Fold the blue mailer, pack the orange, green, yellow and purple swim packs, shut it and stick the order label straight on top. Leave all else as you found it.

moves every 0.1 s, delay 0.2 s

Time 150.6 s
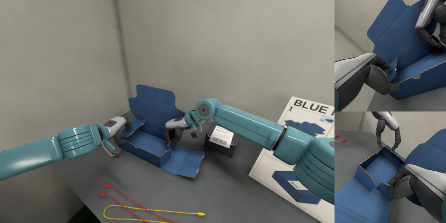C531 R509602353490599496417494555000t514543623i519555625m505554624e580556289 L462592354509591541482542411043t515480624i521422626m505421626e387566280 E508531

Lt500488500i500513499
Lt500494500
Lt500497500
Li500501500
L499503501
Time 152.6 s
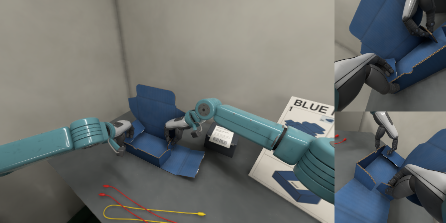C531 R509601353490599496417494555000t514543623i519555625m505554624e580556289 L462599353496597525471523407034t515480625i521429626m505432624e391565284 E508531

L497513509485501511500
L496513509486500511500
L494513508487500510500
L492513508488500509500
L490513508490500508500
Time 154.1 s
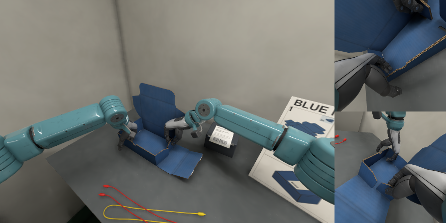C531 R509601353490599497417493555000t514543623i519555625m505555624e581556289 L459606357469595490467479408064t515492625i520414626m504412625e407561298 E508531

Li502496500m498493499
Lm498496500
L499504501m498497500
L498505497499501500500m498499501
L498505494499502500500i503497500m498501501
Lm498503501
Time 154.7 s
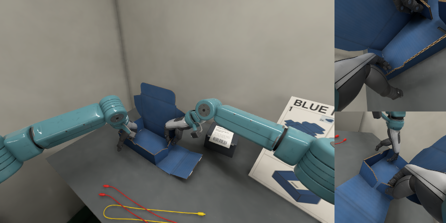C531 R509601353490599497417493555000t514543623i519555625m505555624e581556289 L459606357469595490467480408073t515495625i520411625m504403624e407561298 E508531

Li503501500m499505501
L499505500i502503501m500505501
Li502504500m500505500
R500502502500500500500 L500502502500500500500m500505500
Li502505500m500504500
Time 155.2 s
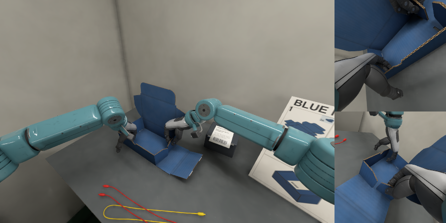C531 R509601353490599497417493555000t514543623i519555625m505555624e581556289 L459606355469595491466481408074t515495625i521407625m503407625e405561296 E508531

Li501504500
Rt505529484m500490495 Lm500501500
hold
Li499500501
L499502498499500500500i498499501
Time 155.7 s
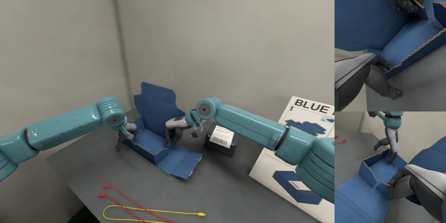C531 R509601353489599497417492555000t514543623i519555625m504555625e581556288 L459606355469595492465481408068t515495625i523412625m504412625e405561296 E508531

L498502496498501500500m500499500
L497503492
L497503489
L498503487500499500500i500501500m500499500
L499503486
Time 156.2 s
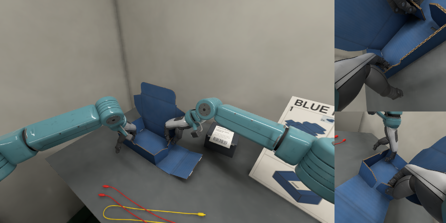C531 R508601353489599497417493555000t513543623i519555625m504555625e581556288 L458605354469595491464480409069t515495625i521410626m504412625e404561295 E508531

L500503486500499500500i500502500
L500503486
L500503486500499500500
L501502486i501502499
L501502486
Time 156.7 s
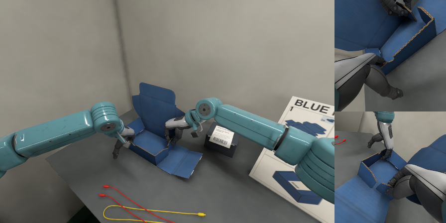C531 R508601353489599497417493555000t513543623i519555625m504555625e581556288 L458606347470595492465482408070t515495625i520410626m504410625e401562293 E508531

L502502486i502502500m500502500
L502502486500499500500
L503502487
L502502490
Lm500502500
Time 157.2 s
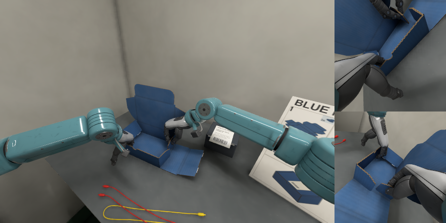C531 R508601353489599497417493555000t513543623i519554625m504556625e581556288 L459606340470595493466483407070t515495625i521411625m504410625e398562291 E508531

Rt507528485m501488493
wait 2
R501505499
R500507498
R500509498 Lm500501500
R500510499
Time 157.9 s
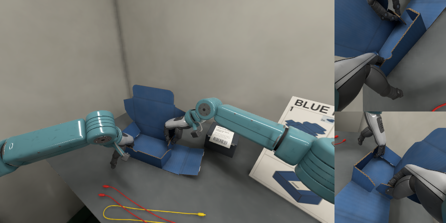C531 R508601353489599497417492555000t513543623i519554625m504556625e581556288 L460606337470595493467483407069t515495625i521411625m504411625e398563291 E508531

R501512499
R501514499
R501516498 Li500501501
R501518498t506529485m501489495
hold
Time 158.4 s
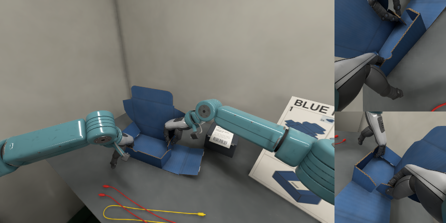C531 R508601353488599498417491555000t513544623i519554625m504556624e581557288 L460606337470595493467483407069t515495625i521411625m504411625e398563291 E508531

hold
L500498505500506500500
L499494509501512499500
L497491513501516498500i500501500
L494492514500517498500i500500499
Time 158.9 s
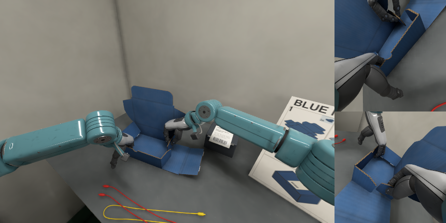C531 R508602353488599499417491555000t513544623i519554625m505556624e582557289 L460606338470595494464483408069t515495625i521411626m504411625e398563291 E508531

L492493513499518498500i500499499m499499500
L491494512499519498500e490491493
L492495511499519498500
L493497511499519499500
L493498511498519499500
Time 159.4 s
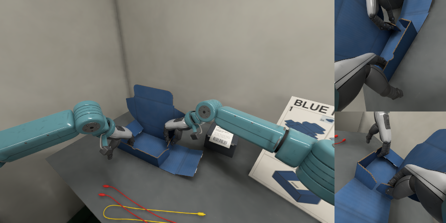C531 R508601353488599499417491555000t513544623i519554625m505556624e582557289 L457602343473596502436484424069t515495625i521411625m505411625e393560288 E508531

L493498510498519499500m498500500
L494498510497519499500
L494499510497519500500
L495499510497519500500i500502501
L496499510497519501500i500503501
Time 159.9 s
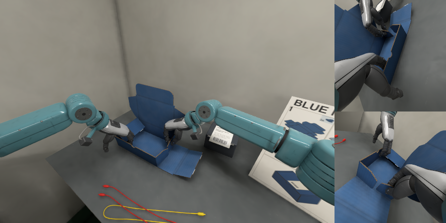C531 R508602353488599499417491555000t513544623i519554625m505556624e582557289 L454601348476597507414483452070t515495625i521409625m504411626e392558287 E508531

L497499511496519501500i500505501
L497499511495518502500
L497499511495518502500i500505500m500501499
L497500510496519502500i500505500
L498500510496519502500i500506500
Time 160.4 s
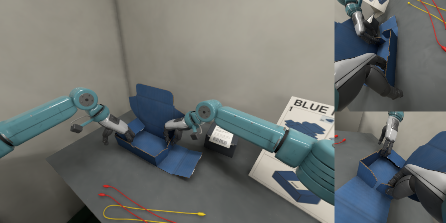C531 R508602353488599499417491555000t513544623i519554625m505556624e582557289 L453600352478597509403479485071t515495625i521409626m504410626e398558292 E508531

L498500510496519502500
L497500510496519502500i501506500m499501500
L497499510496517502500i501506500
L497500507497511502500
Lm499502500
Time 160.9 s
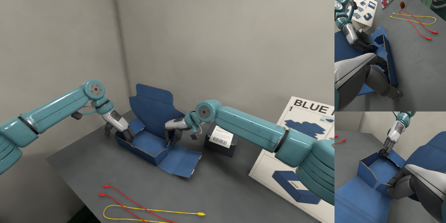C531 R508602353488599499417491555000t513544623i519554625m505556624e582557289 L452600356478597509405477520070t515495625i520410625m504410625e408557299 E508531

Li502507500
Li502507501m499503501
hold
L499501502500501499500i502507501m499504500
L500501504500505496500
L502502505500507494500i503507500
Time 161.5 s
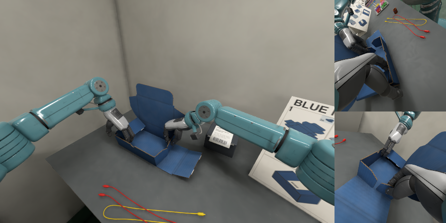C531 R508602353488599499417491555000t513544623i519554625m505556624e582557288 L452599358478597509408476530071t515495625i520410625m504409626e413555301 E508531

L503502505500507493500i503507500
L504502506500505492500
L505502507501503491500m498501500
L506503507501502490500i500501500
L507503506501501490500i499495500
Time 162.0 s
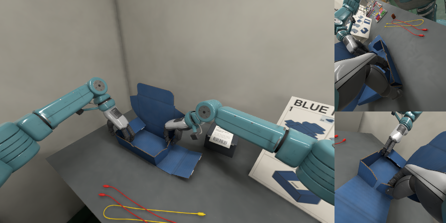C531 R508602353488599499417491555000t513544623i519554625m505556624e582557289 L454599360490599511409486539066t515495625i523416626m504412625e415556302 E508531

L506503503500500491500i498494500m501500500
L505502500500499491500m501498500
L504501498500498491500m501498500e489505495
L505500495499498492500i500499500
L504500493497497493500t501497500
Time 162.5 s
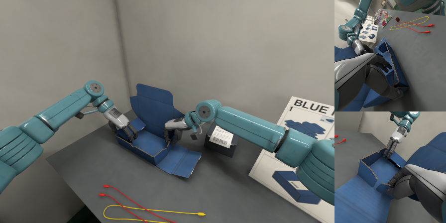C531 R508602353488599499417491555000t513544623i519554625m505556624e582557289 L457600361507599513409501540069t515496625i521412626m503412625e415559302 E508531

L503499491495496493500t502495500
L502499489494495493500t502492500
L501499488494495493500t501491501
L501499487493495494500t500491501
L502499487493495495500t500490501
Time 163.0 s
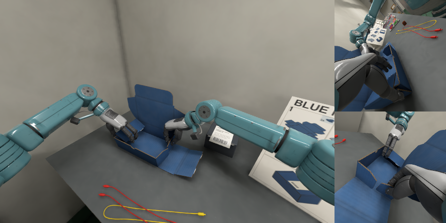C531 R508602353488599499417491555000t513544623i519554625m505556624e582557288 L459599357519598508407515534075t515501624i521411626m504411625e409562298 E508531

L502500489494496497500
Lt500489500
hold
Lt500490500
L503501501t500490500
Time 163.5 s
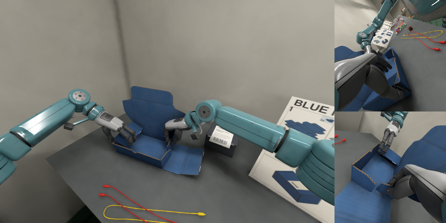C531 R508602353488599499417491555000t513544623i519554625m505556624e582557289 L459598351524597501406523525072t515498624i521411626m504411625e403565294 E508531

L502501501t500494501i500502500m500503500
L498502502499501499500t500497501i500508500m500508500
L494503503499502498500t500498500i500511500m500512500
L494503504499502498500t499500500i500511500m500512500
L495502504499501498500t499500500i500508500
L496502504t500489500i500504499m500502499
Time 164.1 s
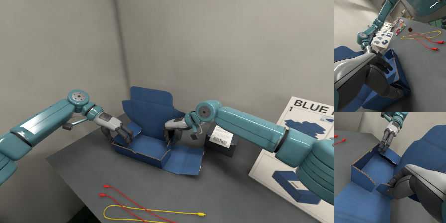C531 R508602353488599499417491555000t513544623i519554625m505556624e582557289 L457598351526596500407525526060t516495624i521420626m504420626e404565294 E508531

L497502504499500499500t500498500i500502500m500502500
L497502505499500499500t500494500i500504500m500504500
L497502505499500498500t500493499
L497503504t500488500i500503500m500499500
L497504504499500499500t500494500i500504499m500503499
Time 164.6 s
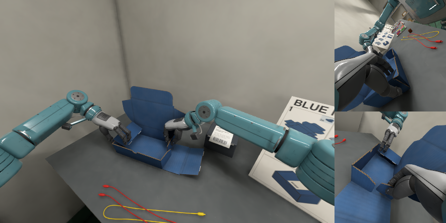C531 R508602353488599499417491555000t513544623i519554625m505556624e582557289 L455599352529596499408528527049t515491625i521426625m504426625e405565295 E508531

L497504504499500499500t500498500i500505499
L498503504499499499500
L498503504499499499500
L498504504
L499505504501500503500
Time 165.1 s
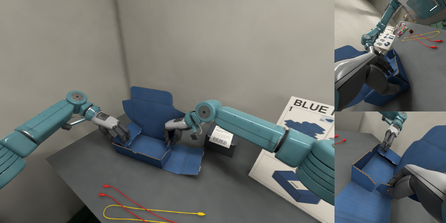C531 R508602353488599499417491555000t513544623i519554625m505556624e582557289 L455599354532595497409532526040t515482624i522428625m504426625e407565296 E508531

L500506503502501507500
L500505502502500506500
hold
hold
R500502502500500500500 L500502502500500500500
